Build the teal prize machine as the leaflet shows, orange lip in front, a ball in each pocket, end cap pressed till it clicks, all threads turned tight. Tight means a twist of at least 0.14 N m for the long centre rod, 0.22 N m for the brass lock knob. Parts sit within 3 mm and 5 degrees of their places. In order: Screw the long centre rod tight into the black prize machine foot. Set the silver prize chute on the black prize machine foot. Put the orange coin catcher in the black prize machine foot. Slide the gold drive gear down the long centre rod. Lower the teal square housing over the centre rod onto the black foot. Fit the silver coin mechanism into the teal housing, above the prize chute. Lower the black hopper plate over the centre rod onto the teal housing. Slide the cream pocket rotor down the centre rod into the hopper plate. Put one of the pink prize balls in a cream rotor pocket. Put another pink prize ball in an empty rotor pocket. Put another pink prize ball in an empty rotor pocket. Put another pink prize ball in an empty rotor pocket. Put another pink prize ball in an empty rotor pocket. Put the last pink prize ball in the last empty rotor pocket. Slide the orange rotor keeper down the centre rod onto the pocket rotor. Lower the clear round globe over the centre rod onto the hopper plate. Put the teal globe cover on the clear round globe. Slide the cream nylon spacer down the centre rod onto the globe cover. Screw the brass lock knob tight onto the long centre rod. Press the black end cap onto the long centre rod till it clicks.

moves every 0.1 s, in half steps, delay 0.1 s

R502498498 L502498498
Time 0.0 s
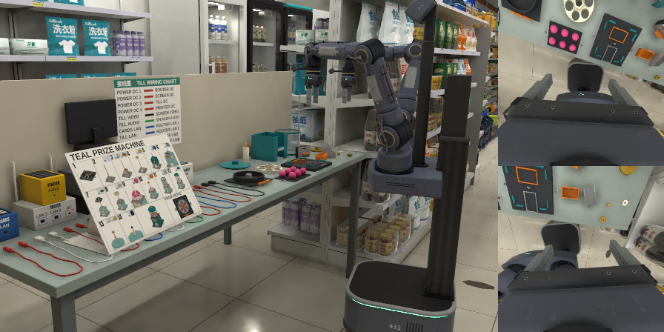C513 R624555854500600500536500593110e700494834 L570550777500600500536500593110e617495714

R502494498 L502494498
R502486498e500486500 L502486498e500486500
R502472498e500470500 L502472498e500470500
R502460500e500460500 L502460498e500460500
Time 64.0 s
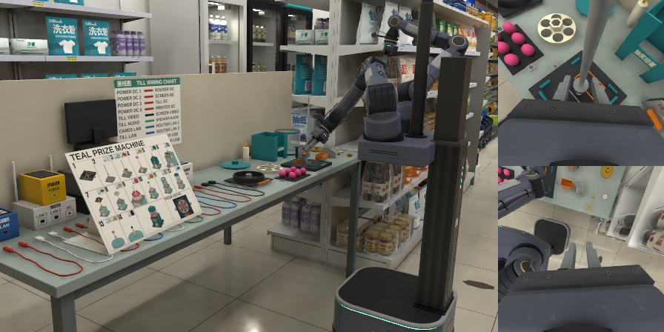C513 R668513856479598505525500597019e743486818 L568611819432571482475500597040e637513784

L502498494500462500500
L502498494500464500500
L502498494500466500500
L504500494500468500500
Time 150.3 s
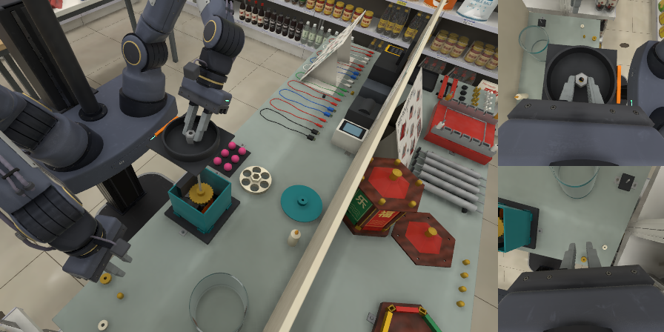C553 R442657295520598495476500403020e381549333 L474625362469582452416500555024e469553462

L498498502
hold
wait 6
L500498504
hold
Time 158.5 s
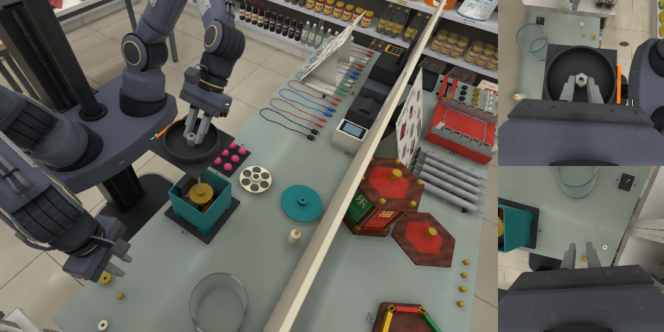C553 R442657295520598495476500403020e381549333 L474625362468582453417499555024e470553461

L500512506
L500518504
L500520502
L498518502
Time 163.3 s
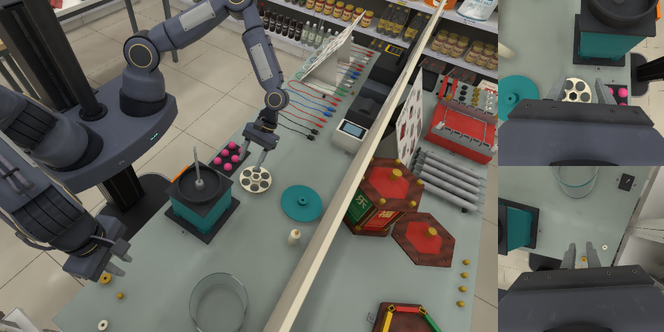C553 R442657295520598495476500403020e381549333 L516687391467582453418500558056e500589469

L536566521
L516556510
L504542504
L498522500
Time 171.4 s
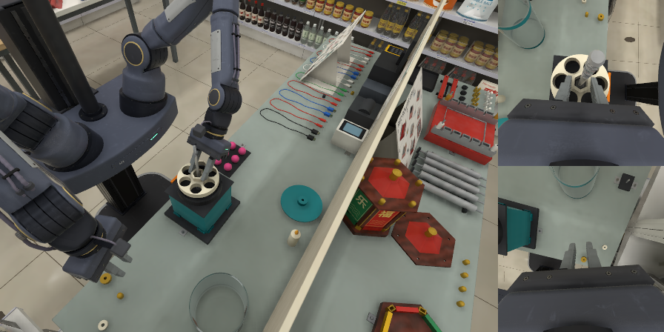C553 R442657295520598495476500403020e381549333 L474666362468582452416499555035e489570451

L498512502
L498502502
hold
hold
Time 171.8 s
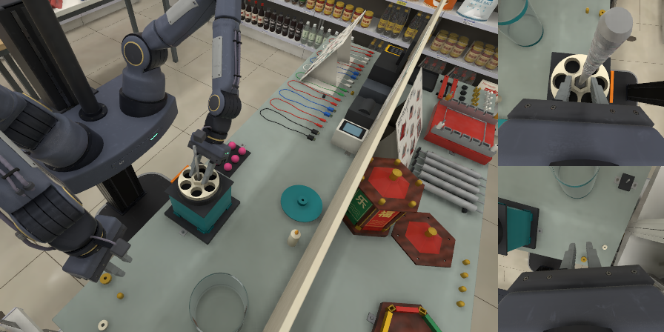C553 R442657295520598495476500403020e381549333 L474669362468582452416499555035e490571451

L500506502
L498514502
L498518502
L500516502
L500510502
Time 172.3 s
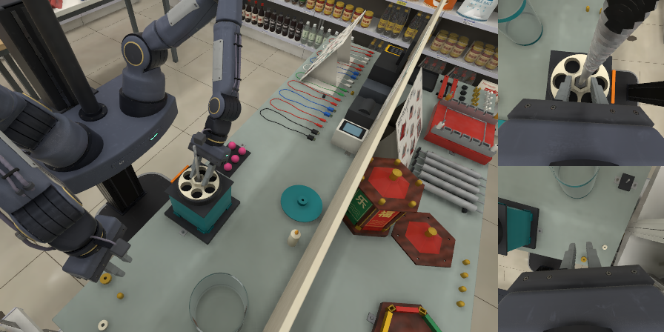C553 R442657295520598495476500403020e381549333 L474672362468582452416499555035e492573450

hold
hold
L498500502500498500515
hold
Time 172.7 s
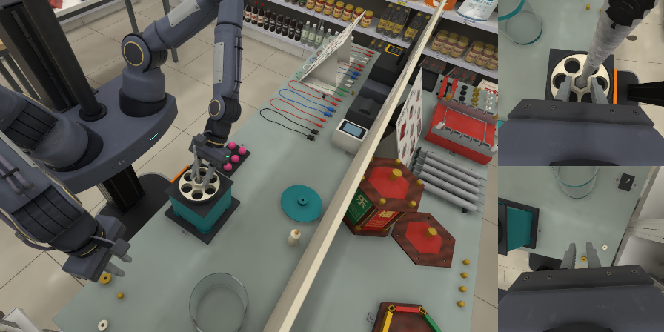C553 R442657295520598495476500403020e381549333 L474673362469582452416500555035e492573450

hold
hold
hold
hold
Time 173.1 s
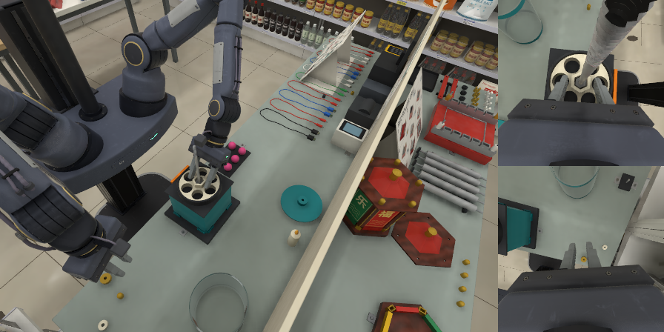C553 R442657295520598495476500403020e381549333 L474673362469582452416500554050e492573449

L506480512
L513460524500502500494
L517448530502502498500
L519448534504504496500
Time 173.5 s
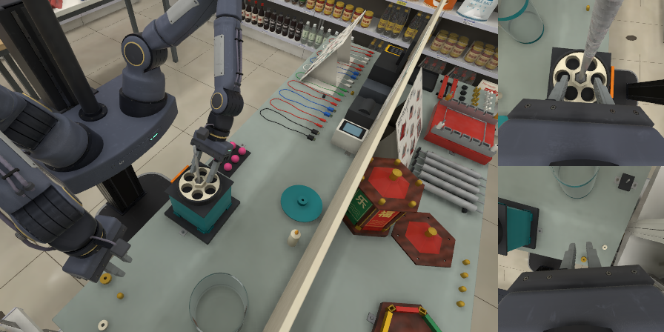C553 R442657295520598495476500403020e381549333 L476666367469582453416500555050e489569455

L523472546508508494500
L527504559510510494500
L530534573514514490500
L534556585516516486500
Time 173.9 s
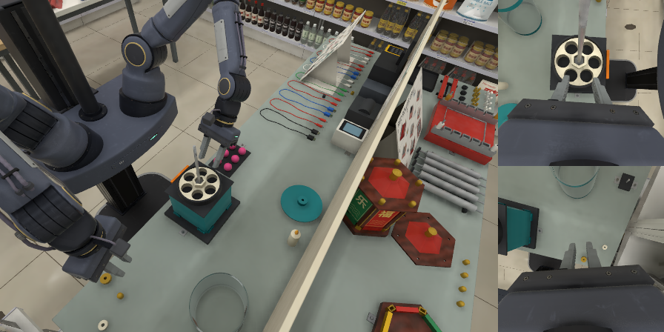C553 R442657295520598495476500403020e381549333 L482666379470587462421500561044e486566461

L536566589516516486500
L536568587516516486500
L534572587516518484500
L532572579516518482500
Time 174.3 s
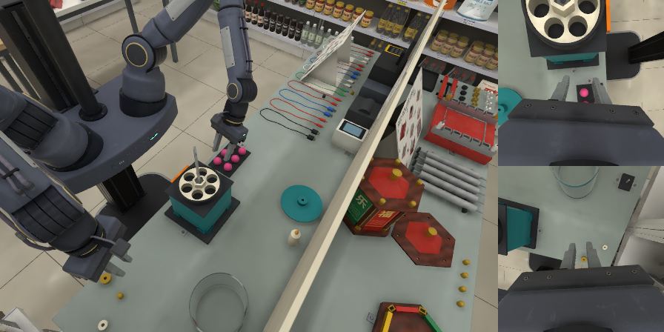C553 R442657295520598495476500403020e381549333 L490681397476594476429500570044e488569463

L527578567514516484500
L519576546512514486500
L508562522508508490500
L502544506504504494500
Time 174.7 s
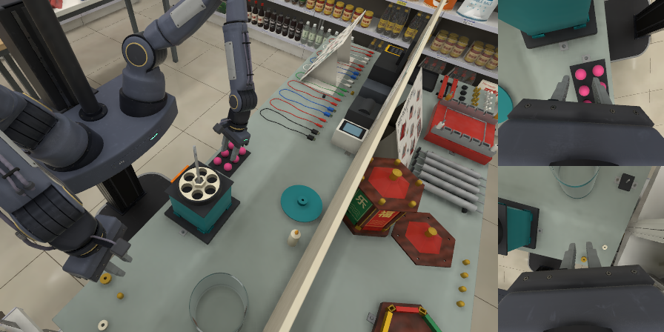C553 R442657295520598495476500403020e381549333 L494697407483598486436500577044e493575458

L500524502
hold
hold
hold
hold
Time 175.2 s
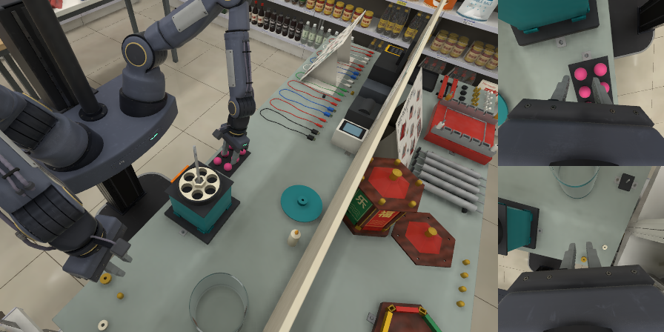C553 R442657295520598495476500403020e381549333 L495700408484598487437500577044e494576456

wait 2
L496518500500498500500
L496536498
L498548498
L498548500
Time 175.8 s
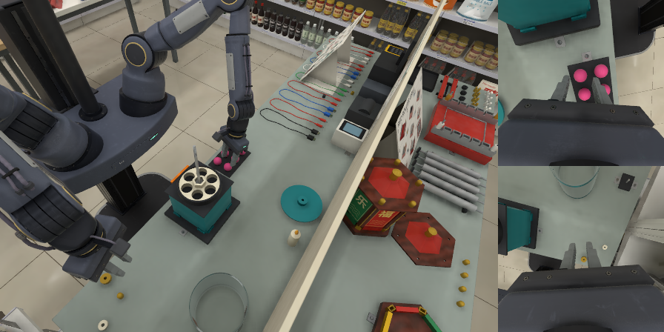C553 R442657295520598495476500403020e381549333 L494705407484598487436500577044e497581453

L498540502
L498526502
L498514502
hold
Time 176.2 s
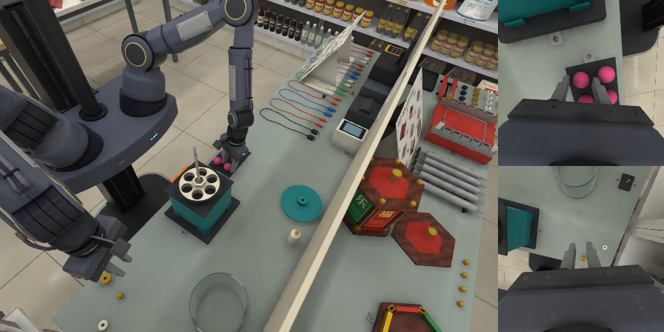C553 R442657295520598495476500403020e381549333 L494713407484598487436500577044e500586450

hold
L498498500500500498460
L498498500500500498460
L498498500500500500460
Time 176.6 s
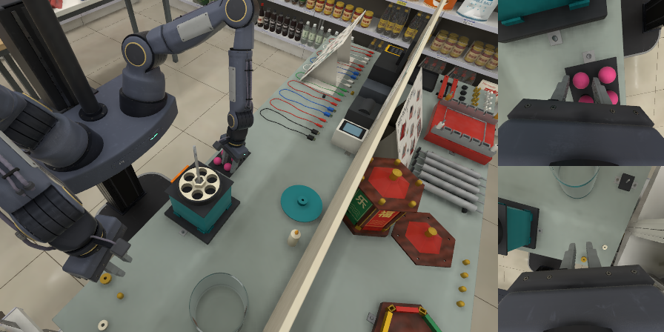C553 R442657295520598495476500403020e381549333 L494713407484598487436500577044e500586449

hold
hold
L500498502500500500468
hold
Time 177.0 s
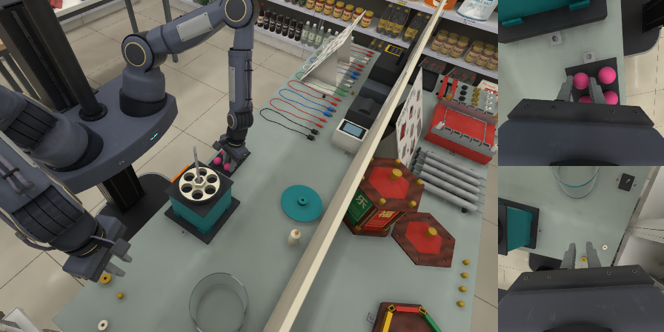C553 R442657295520598495476500403020e381549333 L494713407484598487436500577030e500586450

hold
hold
L498500500
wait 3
L500476502
L500452500
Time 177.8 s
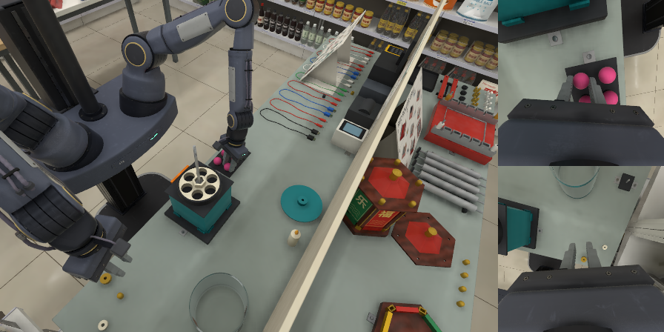C553 R442657295520598495476500403020e381549333 L494711407484598487436500577030e499584451

L508436494500502500500
L520434482500504500500
L543440465500504500500
L561446449500506500500
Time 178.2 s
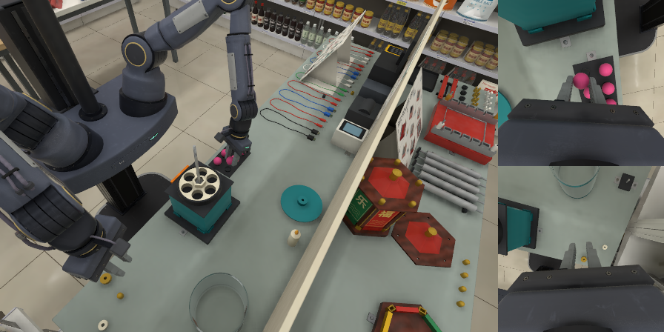C553 R442657295520598495476500403020e381549333 L499698403484598487438500578030e495577455

L573450440500508500500
L575452436500508500500
L571452431498506500500
L561450433498506500500
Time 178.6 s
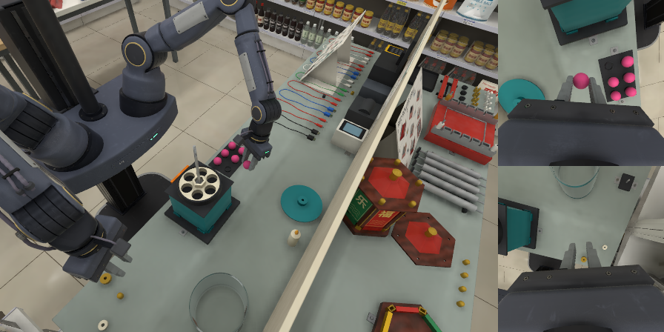C553 R442657295520598495476500403020e381549333 L515688389483598488442500582030e497581451

L537442431500506500500
L505436436500506498500
L465438447500506498500
L433442461500506500500
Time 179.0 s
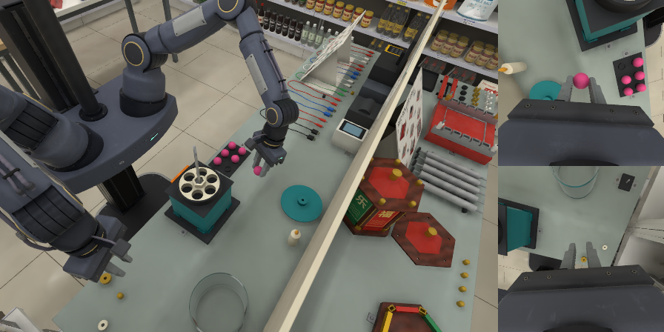C553 R442657295520598495476500403020e381549333 L518675376483598489446500584030e495579443

L411448472500506500500
L400454480500508500500
L396458484500508500500
L398464486500506502500
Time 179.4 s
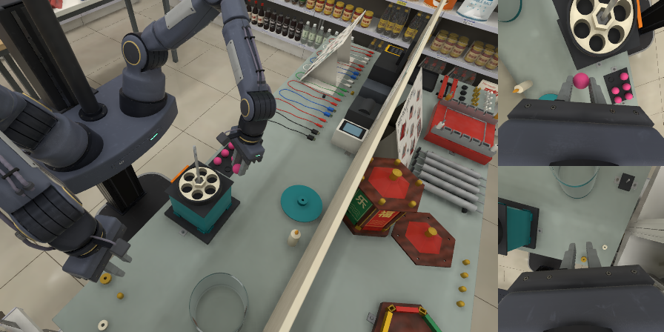C553 R442657295520598495476500403020e381549333 L497665370483598490451500587030e487569442

L418482490500506502500
L440502493
L464522497
L486536500498502500500
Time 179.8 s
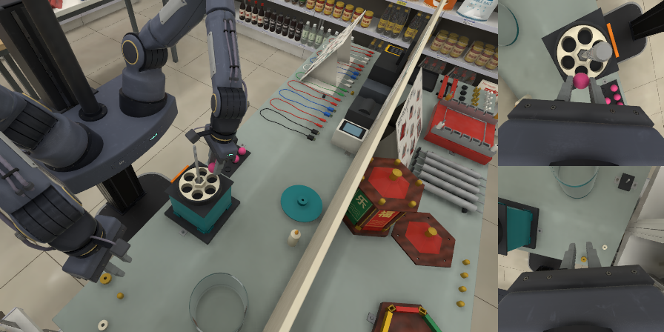C553 R442657295520598495476500403020e381549333 L484664368482598490453500588030e484566440

L498540502
L500534502
L500528502500500500500
L498524502
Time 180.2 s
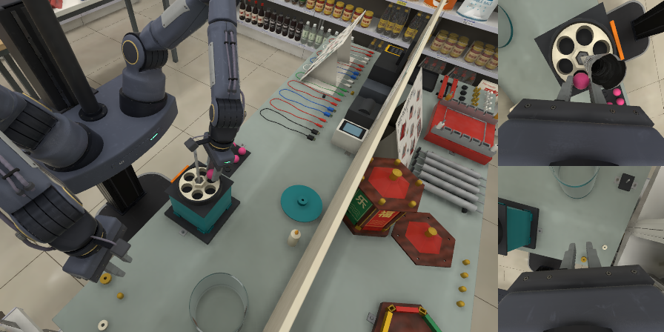C553 R442657295520598495476500403020e381549333 L483672368481598490454500589030e487570438

L500512502
hold
hold
L498500502
L498500502500500500510
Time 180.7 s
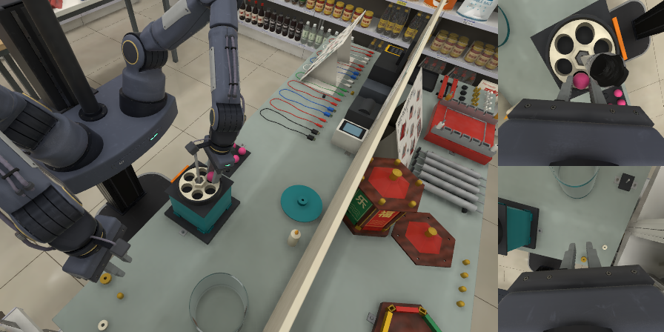C553 R442657295520598495476500403020e381549333 L484674368482598490454500589030e487570437

L498500502500500500507
hold
hold
hold
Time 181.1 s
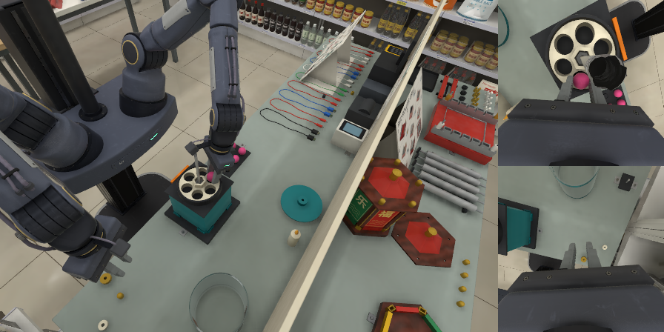C553 R442657295520598495476500403020e381549333 L484674368481598490454500589039e487570437

hold
hold
hold
R498482506500498500524 L504474504
R498466516 L510450508500496500500
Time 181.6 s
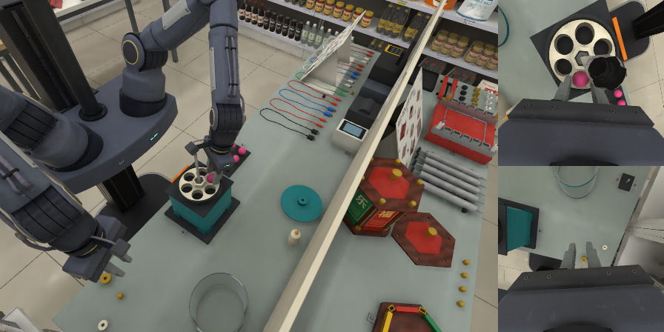C553 R442657295520598495477500403020e380549333 L484674368481598490454500589037e487570438

R499472546 L516434514500480500500
R498490576500498500500 L521430524500462500500
R500502594500496500500 L533434543500446500500
R498510604 L545438559500438500500
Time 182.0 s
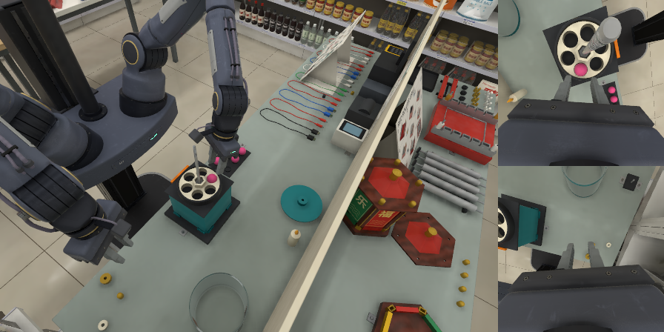C553 R442653306520598495478500402041e375546339 L488660372484598487437500578037e480561447

R498516608500498500500 L551442565500436500500
R498518608500496500500 L551446569500436500500
R502518606 L551450569500436500500
R504520606502498500500 L551450569502436500500
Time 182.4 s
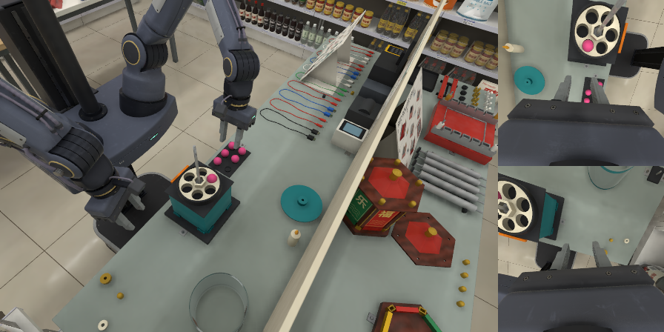C553 R442656329520598495481499402044e375544343 L499648386492598480408501540037e470553460

R508522606502496500500 L553448571502434500500
R514522604 L553448571500436500500
R522520602500498498500 L551450571500436500500
R528522605500496498500 L552448573502434500500
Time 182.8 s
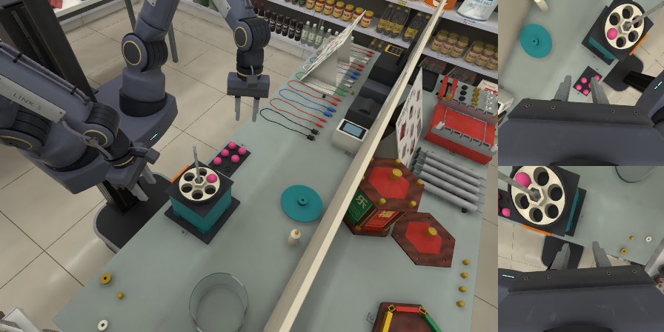C553 R444661352520598496482499402044e384544350 L510637401502598479400500492037e460549468

R534522601 L551450571502438500500
R540520597502498500500 L547454567500442500500
R546520595502496500500 L537462555500454500500
R550520589 L523474536500468500500
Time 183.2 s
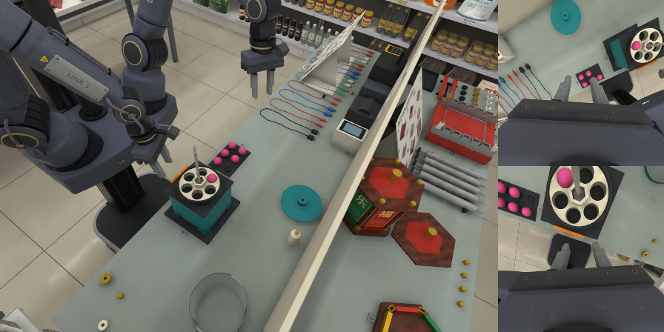C553 R453666373520598496485499401044e399545363 L521627416510598482414500449037e455547472

R556520585 L510488516
R560520583502496500500 L502496504502496498500
R562522581
R564526581500496498500 L496498498500500500500
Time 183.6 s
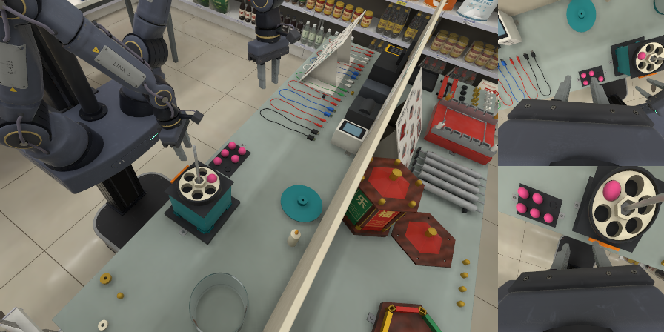C553 R465671392520598497487500401044e413552375 L524625420513598484420500440037e454547472

R560532579500496498500
R558538577
R549550561502498498500
R537564547502496498500
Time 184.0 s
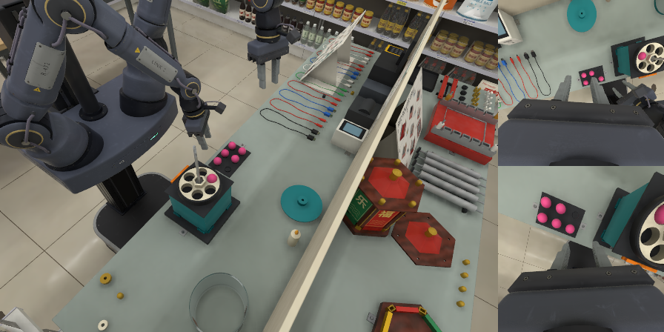C553 R479679409520598497489500401044e425562387 L524625420512598483420500440037e454547473

R521578528
R508582510500498498500
R500568500
R496548498
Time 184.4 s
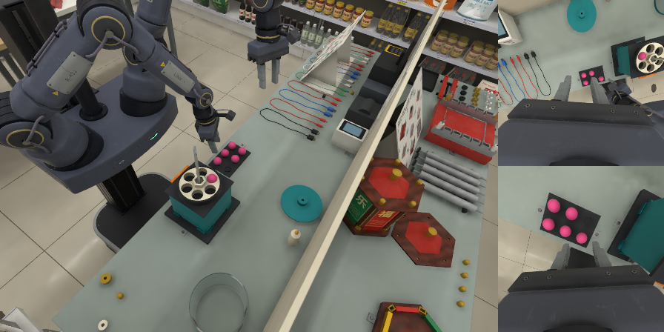C553 R483696414520598498491500400044e433574395 L524625420512598483420500440037e454547472

R498522498
R496508498500498500500
R498498500
hold
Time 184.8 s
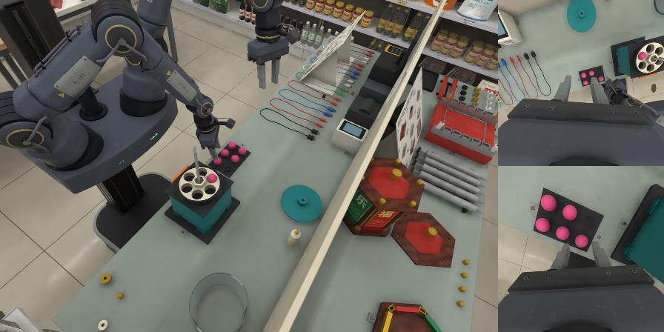C553 R483700414520598498491500400044e435576396 L524625420512598483420500440037e454547472

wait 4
R498498498
R496498496 L496498498
hold
L496498498
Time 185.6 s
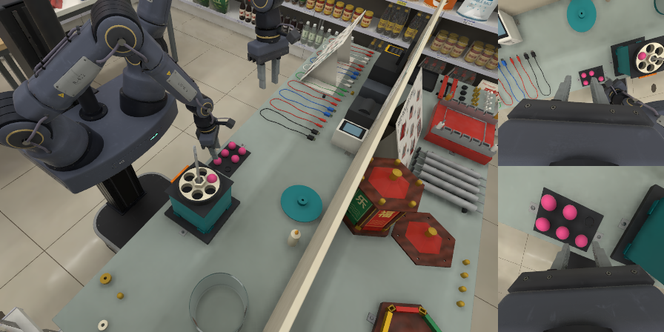C553 R483700414520598498491500400044e434576395 L523625419512598483420500440037e454547472

hold
hold
R496518500500502500500
R496536500
R498546500
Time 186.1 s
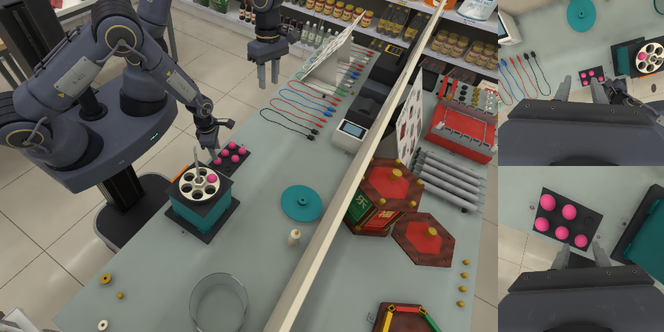C553 R483703414520598498491500400044e436579397 L523625419512598483420500440037e454547472

R500546500
R498540498
R496528498
R498512500
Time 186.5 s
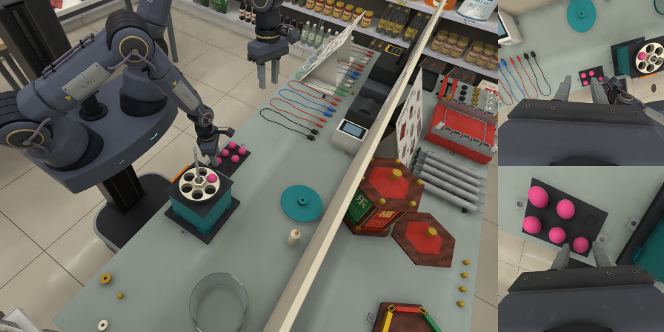C553 R483712414520598498490500400044e439585400 L523625419512598483420500440037e454547472

R498502500
hold
R496500500500500500460
R498498500500500498460
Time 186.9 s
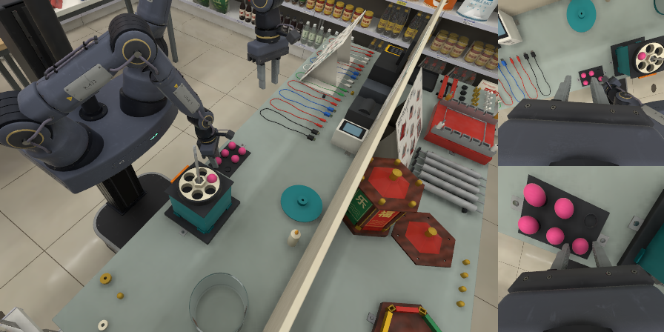C553 R483713414520598498490500400044e439586400 L523625419512598483420500440037e454547472

R498498500500500498460
hold
hold
hold
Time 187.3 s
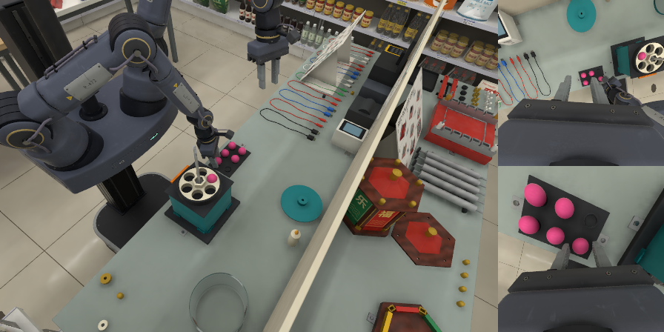C553 R483713414521598498490500400044e439585401 L523625419512598483420500440037e454547472

hold
R498498500500500500464
hold
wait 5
R498478500
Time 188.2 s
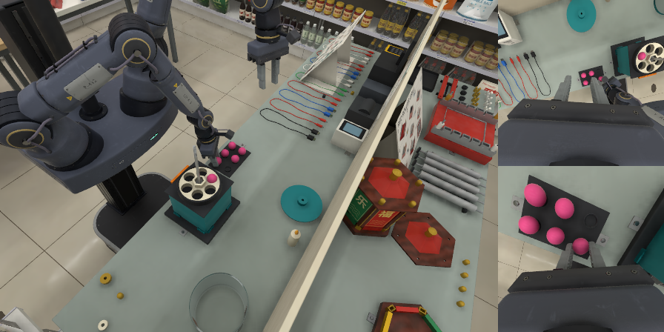C553 R483713414521598498490500400030e439585401 L523625419512598483420500440037e454547472

R498454500
R498436500500502500500
R494428496500504500500
R490416484500508500500
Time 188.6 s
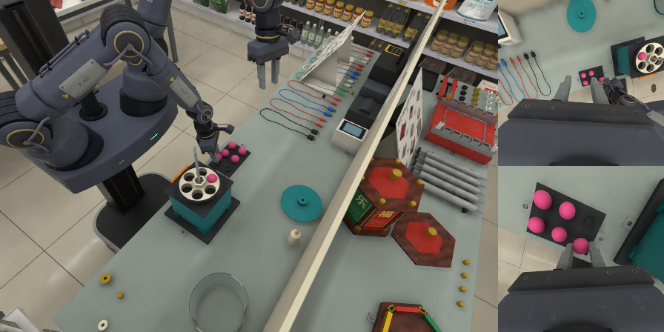C553 R483703414521598498489500401030e434576397 L523625419512598483420500440037e454547472

R487408470500512502500
R483404458500516500500
R479404450500516500500
R477408448500514500500
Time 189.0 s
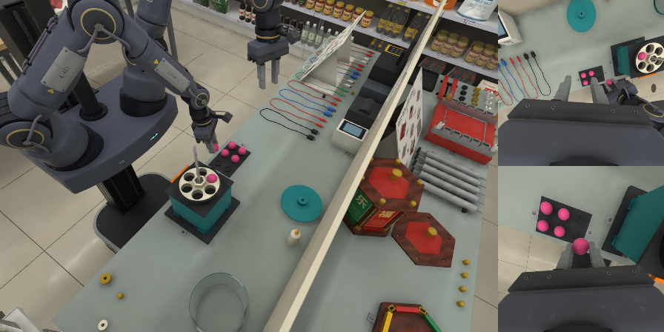C553 R480683407521598496480500402030e424561388 L523625419512598483420500440037e454547472

R477408448500514502500
R477408448500516502500
R477406446500516500500
R477408446500516500500
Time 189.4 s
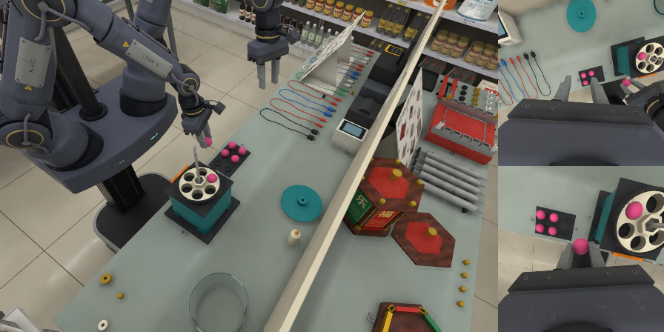C553 R476663396520598494469501405030e410550376 L523625419512598483420500440037e454547472

R477410446498516500500
R477406446498516500500
R477410448500514502500
R477408444500516500500
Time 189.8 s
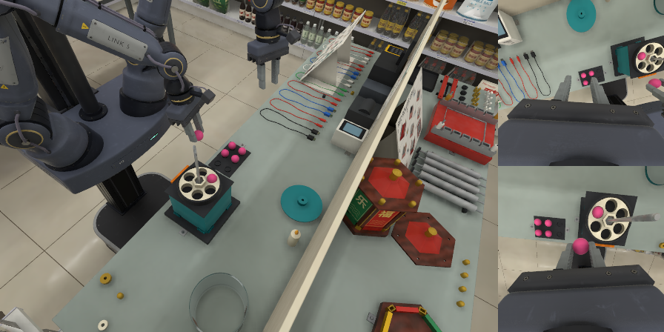C553 R471644384519598492459501409030e395544367 L523625419512598483420500440037e454547472

R475412443500516500500
R477422448500514500500
R481440456500512500500
R487478470498508502500
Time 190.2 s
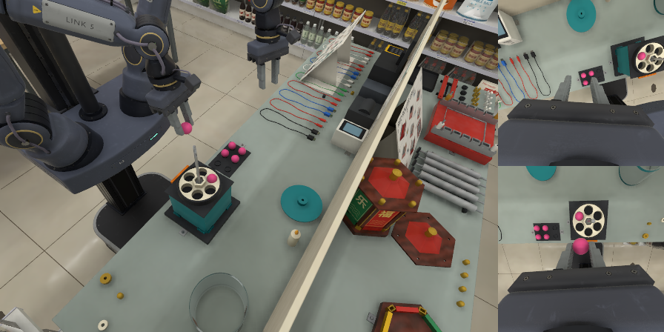C553 R466626372518598490449501414030e383541360 L523625419512598483420500440037e454547472

R492518484498506502500
R496556492
R498580498500502498500
R496586500
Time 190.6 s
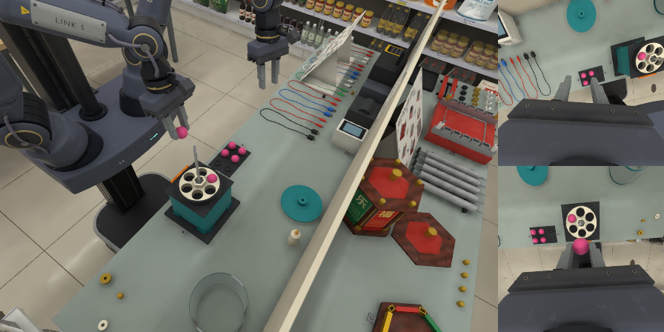C553 R465632369517598489446500416030e387542361 L523625419512598483420500440037e454547472

R496582500
R496574500
R498568502
R498560500
